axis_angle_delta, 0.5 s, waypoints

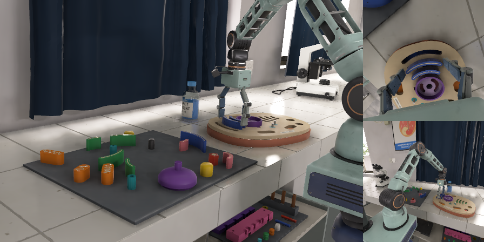R 532 -187 66, 0 0 -100, 96 -27 0, 116. Base. Camera -204 952 400, 63 -73 -25, -75 -66 5

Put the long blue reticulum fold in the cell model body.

position: -0.1 7.5 3.5; rotation: -0.02 -0.18 0.98 1.0; gripper: 13.8
base: 0.0 0.0 0.0
